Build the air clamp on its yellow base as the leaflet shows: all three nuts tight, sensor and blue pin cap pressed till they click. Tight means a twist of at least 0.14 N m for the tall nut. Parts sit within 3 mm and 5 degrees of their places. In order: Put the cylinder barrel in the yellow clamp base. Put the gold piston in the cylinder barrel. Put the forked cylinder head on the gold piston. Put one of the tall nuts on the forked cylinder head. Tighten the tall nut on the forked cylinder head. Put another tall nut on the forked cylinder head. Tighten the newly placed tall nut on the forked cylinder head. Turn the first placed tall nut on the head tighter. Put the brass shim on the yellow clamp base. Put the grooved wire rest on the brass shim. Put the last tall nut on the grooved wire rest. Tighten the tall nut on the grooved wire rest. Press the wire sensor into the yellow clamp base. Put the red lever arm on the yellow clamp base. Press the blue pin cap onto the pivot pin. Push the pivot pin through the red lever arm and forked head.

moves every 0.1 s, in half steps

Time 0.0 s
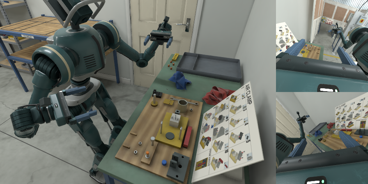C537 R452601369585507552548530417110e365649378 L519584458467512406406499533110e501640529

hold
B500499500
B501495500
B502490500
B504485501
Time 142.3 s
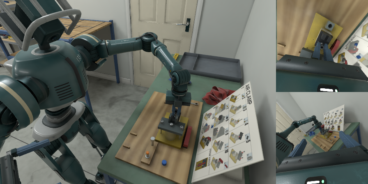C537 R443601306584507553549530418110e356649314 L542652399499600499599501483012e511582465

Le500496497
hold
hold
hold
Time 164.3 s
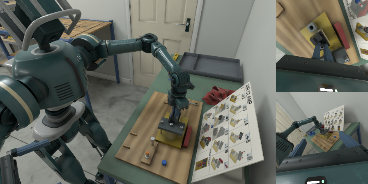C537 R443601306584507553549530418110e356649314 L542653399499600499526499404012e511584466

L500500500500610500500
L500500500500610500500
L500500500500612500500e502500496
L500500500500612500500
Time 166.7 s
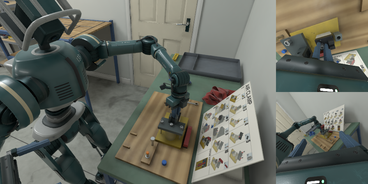C537 R443601306584507553549530418110e356649314 L542654399500600499580501561012e511587466

L499500499500498500510
L499500499500498500505
L500500500500492500500
L501500501500456500500
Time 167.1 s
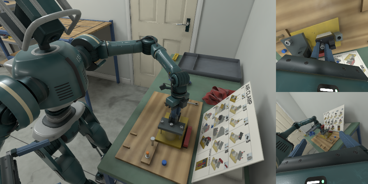C537 R443601306584507553549530418110e356649314 L542654399500600499578501562017e511587466

L501500501500414500500
L501500501500392500500
L500500500500390500500e500492497
L500500500500390500500
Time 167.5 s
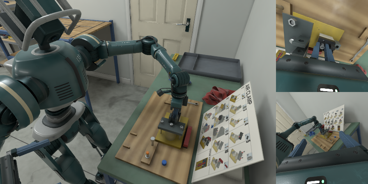C537 R443601306584507553549530418110e356649314 L542654399500600500521500598017e511586466

L500500500499388501500
L500502500499388501500
L500500500500388500500
L500500500500388500500
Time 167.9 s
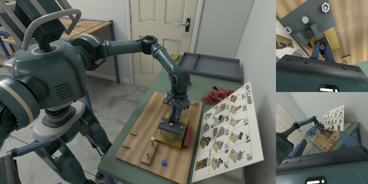C537 R443601306584507553549530418110e356649314 L542654399499600499443500582017e511586466

L500500500500390500500e499490501
L500500500500390500500
L500498500500388500500
L500500500500388500500
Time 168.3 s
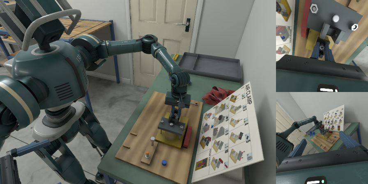C537 R443601306584507553549530418110e356649314 L542654399499600499401500516017e511585466

L500500500500388500500
L500500500500390500500
L500500500500390500500
L500500500500388500500e500496500
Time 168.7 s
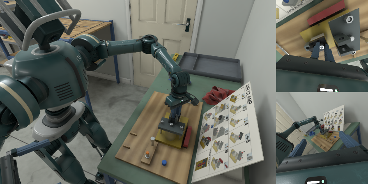C537 R443601306584507553549530418110e356649314 L542654399499600499420499440017e511585466

L500500500500388500500
L500500500500390500500
L500502500500390500500e500494497
L500500500500388500500
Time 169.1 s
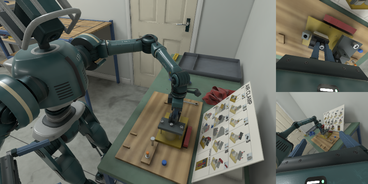C537 R443602306584507553549530418110e356649314 L542654399499600499487499401017e511584465

L500498500500388500500
L500498500500388500500
L500500500500390500500
L500502500500390500500
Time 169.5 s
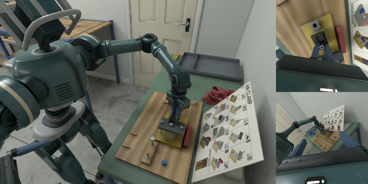C537 R443601306584507553549530418110e356649314 L542653399499600499563500422017e511584465

L500502500500396500500e500492497
L500500500500432500500
hold
hold
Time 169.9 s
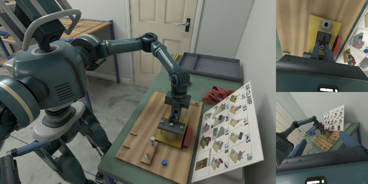C537 R443601306584507553549530418110e356649314 L542654399500600499593500462017e511583465

L500500500500500500483
hold
hold
hold
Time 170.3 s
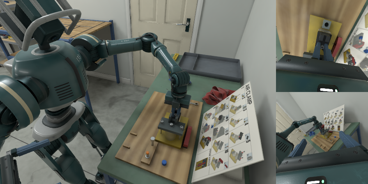C537 R443601306584507553549530418110e356649314 L542654399500600499593500462012e511583465

L500500500500508500500
L500500500500546500500
L500500500500588500500
L500500500500610500500
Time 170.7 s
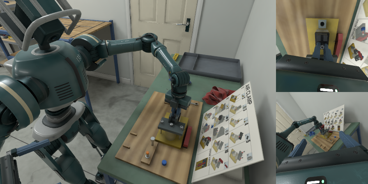C537 R443601306584507553549530418110e356649314 L542654399500600499576500435012e511583465

L500500500500614500500
L500500500500614500500
L501500499500616500500
L501500499500616500500
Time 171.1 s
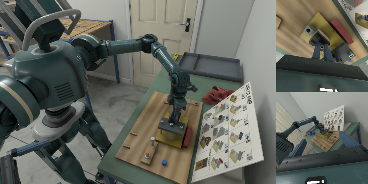C537 R443601306584507553549530418110e356649314 L542654399499600499503499400012e511585466

L501500499500614500500e500496497
L501500499500614500500
L501500499500614500500
L501500499500614500500
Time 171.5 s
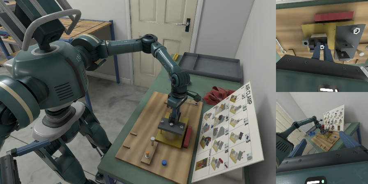C537 R443601306584507553549530418110e356649314 L542654399499600499429499430012e511585466

L501500499500614500500
L500500497499616499500
L500500497499616499500
L500500497500614500500
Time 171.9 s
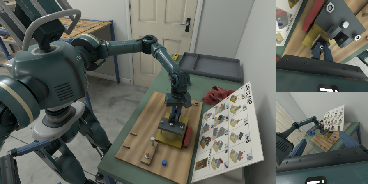C537 R443601306584507553549530418110e356649314 L542654399499600500400500506012e511586466

L500500497500614500500e500496497
L500500497500614500500
L499500499500616500500
L499500499500616500500
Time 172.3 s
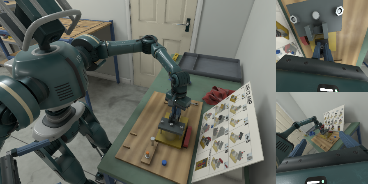C537 R443601306584507553549530418110e356649313 L542654399500600500437500577012e511586466

L499500499500614500500
L499500499500614500500
L499500499500608500500
L499500499500570500500
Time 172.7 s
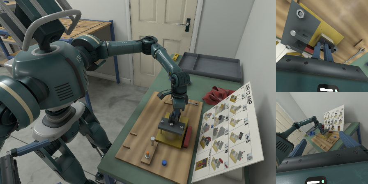C537 R443601306584507553549530418110e356649313 L542654399500600499511501599013e511587466

L500500500500530500500
hold
hold
L501500499500500500510
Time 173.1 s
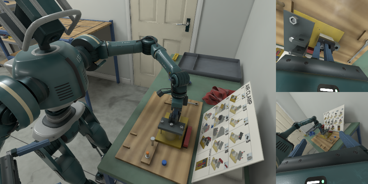C537 R443601306584507553549530418110e356649313 L542654399500600499524501597013e511587466

L500500497500500500504
hold
hold
hold
hold
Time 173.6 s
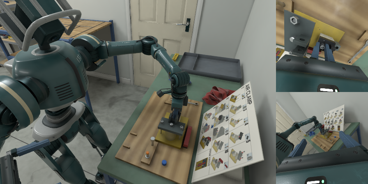C537 R443601306584507553549530418110e356649313 L542654399500600499524501597017e511587466

L500476503
L500450503e498470504
L500424500
L496414496499496501513
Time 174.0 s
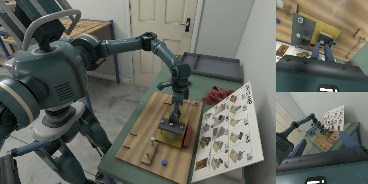C537 R443601306584507553549530418110e356649314 L542642399500600499524501597017e511582467

L477424475493480507500
L457446452487460512500
L441472435482448516500
L436488426481442517500
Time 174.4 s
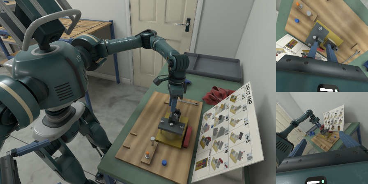C537 R443601306584507553549530418110e356649314 L532632388493599488494512599030e511578465

L434500424479440519500
L436500426478440517500e502504493
L436500426476440519500e502502490
L437500425476440519500
